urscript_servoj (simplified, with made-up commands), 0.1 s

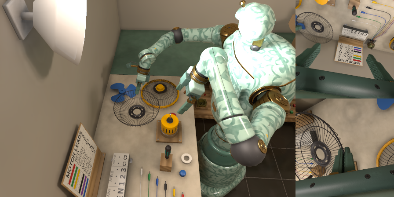R joints 73 38 -72 94 -134 82 39, 558 -135 1012, 31 32 -90, -11 -93 -36, 2. L joints 118 49 -69 122 -128 132 19, 395 194 1306, 42 -4 -91, 12 99 1, 110. Torso joints 391. Base. Camera 552 761 1964, -4 -66 -75, -100 8 -2
right: servoj([1.2657, 0.6644, -1.2485, 1.6453, -2.3379, 1.4335, 0.6797])
right: rq_move(249)
left: servoj([2.0582, 0.8523, -1.2033, 2.1275, -2.2362, 2.3117, 0.3393])
left: rq_move(0)
set_torso([0.391])
set_base([0.000, 0.000, 0.0000])

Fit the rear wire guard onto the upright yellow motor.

right: servoj([1.3034, 0.7181, -1.2357, 1.7674, -2.2495, 1.4892, 0.5867])
right: rq_move(255)
